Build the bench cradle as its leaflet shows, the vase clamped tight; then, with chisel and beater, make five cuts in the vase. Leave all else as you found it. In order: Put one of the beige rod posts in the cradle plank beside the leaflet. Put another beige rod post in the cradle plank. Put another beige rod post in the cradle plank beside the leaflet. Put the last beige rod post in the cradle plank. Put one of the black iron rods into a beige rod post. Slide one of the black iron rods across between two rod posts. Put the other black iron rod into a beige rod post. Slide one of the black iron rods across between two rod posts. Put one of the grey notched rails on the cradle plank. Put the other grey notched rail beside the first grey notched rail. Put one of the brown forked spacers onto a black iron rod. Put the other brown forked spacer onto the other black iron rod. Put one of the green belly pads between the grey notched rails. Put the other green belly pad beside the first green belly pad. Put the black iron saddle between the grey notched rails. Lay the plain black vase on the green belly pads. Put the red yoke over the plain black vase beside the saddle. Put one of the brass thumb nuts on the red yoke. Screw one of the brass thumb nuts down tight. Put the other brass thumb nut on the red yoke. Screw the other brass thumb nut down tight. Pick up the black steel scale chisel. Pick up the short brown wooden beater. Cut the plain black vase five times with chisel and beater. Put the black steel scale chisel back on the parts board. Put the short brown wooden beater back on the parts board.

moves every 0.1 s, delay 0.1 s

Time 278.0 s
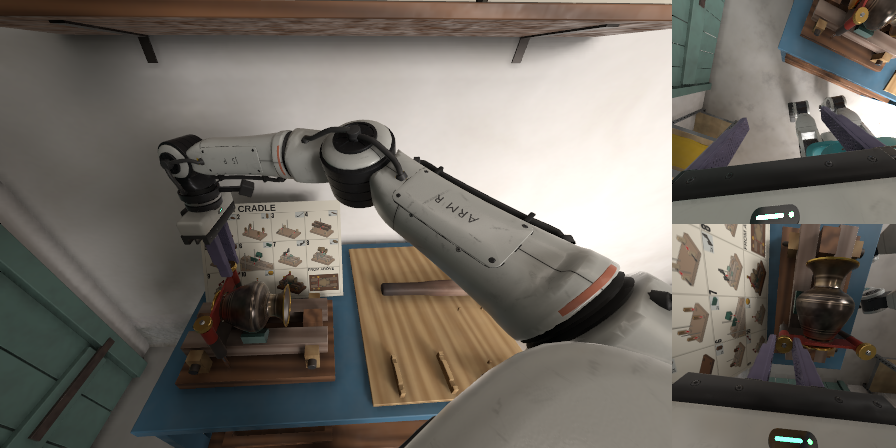C535 R437599345500600500499500400029e507525319 L420565246500600500584500554128e377518188 E467535

hold
R501501500500499500500
hold
R500500499500496500500
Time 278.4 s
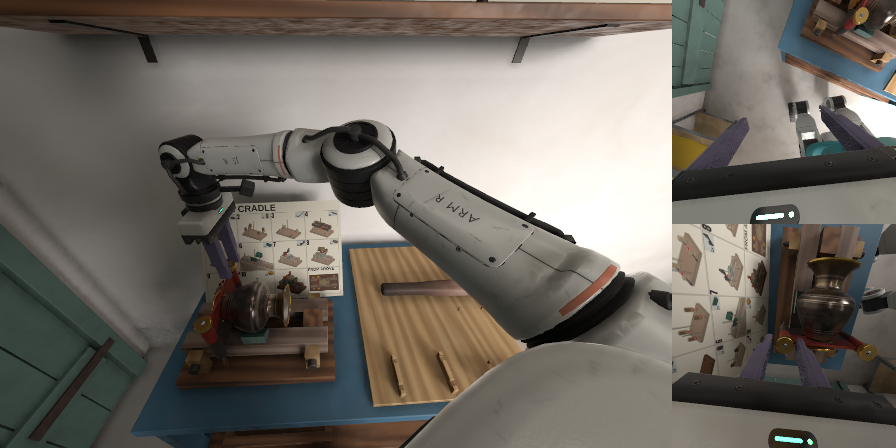C535 R438599345500600500500500400041e507525319 L420565246500600500584500554128e377518188 E467535

R499500500500478500500
R500500500500458500500
R500500499500449500500
R500500500500448500500
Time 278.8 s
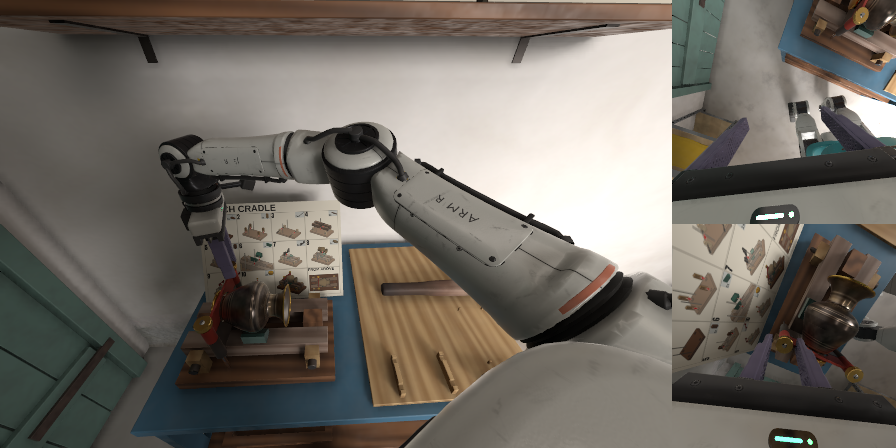C535 R437599345500600500542500409041e508525319 L420565246500600500584500554128e377518188 E467535

R500500500500448500500
R500500500501448500500
R500500500500448500500
R500500501500448500500
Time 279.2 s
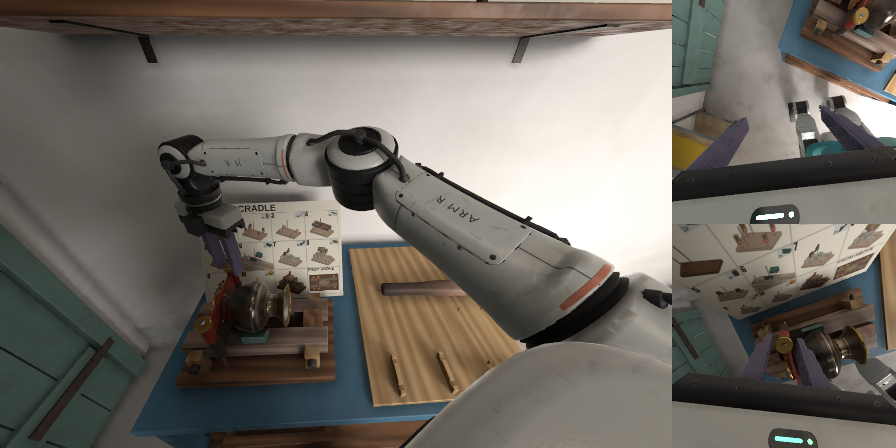C535 R437599345500600500594500467041e508527320 L420565246500600500584500554128e377518188 E467535

R500500500500448500500
R500500500500449500500
R500500500500449500500
R500500500500448500500e501500500
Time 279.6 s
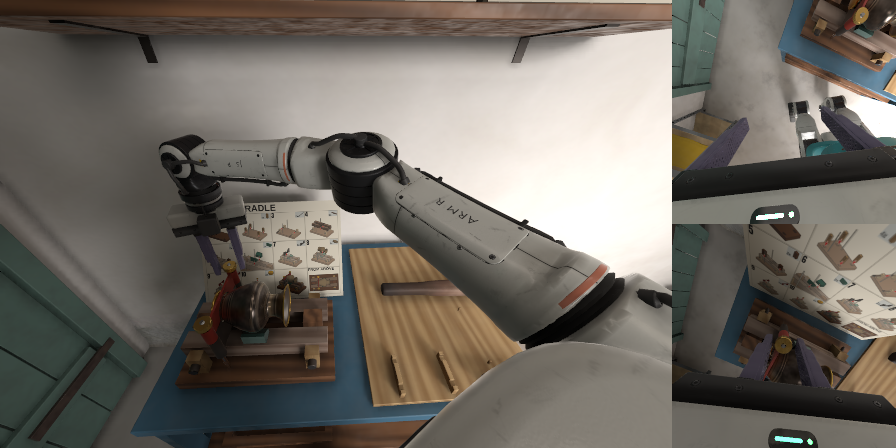C535 R437599345500600500590500544041e508528320 L420565246500600500584500554128e377518188 E467535

R500500500500448500500
R499500500500448500500
R500500500500448500500
R500500500500448500500
